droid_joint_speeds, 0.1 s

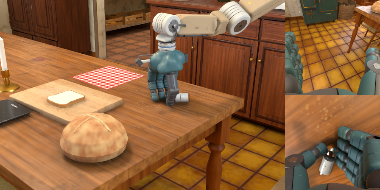R joints 45 37 48 -149 100 -68, 606 -493 788, -5 1 -100, -54 -84 2, 24, tips 0 -28 180, 43 22 184, 14 22 184, -14 22 184, -43 22 184. L joints 2 24 103 59 -34 58, 618 257 850, 86 -41 -29, -41 -91 7, 156, tips 0 97 180, 43 -93 183, 14 -93 183, -14 -93 183, -43 -93 183. Torso joints 472. Camera 1568 256 1280, -69 -62 -37, -67 74 0

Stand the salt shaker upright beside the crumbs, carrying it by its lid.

[-0.07, 0.02, 0.20, 0.03, 0.05, 0.04, 0.94, 0.000, 0.000, 0.000, 0.000, 0.000, 0.000, 0.000, 0.000, 0.000, 0.000, 0.000, 0.000, 0.000, 0.000, 0.000, 0.00, 0.00, 0.00, 0.00, 0.00, 0.00, 0.00, 0.000, 0.000, 0.000, 0.000, 0.000, 0.000, 0.000, 0.000, 0.000, 0.000, 0.000, 0.000, 0.000, 0.000, 0.000, 0.000]
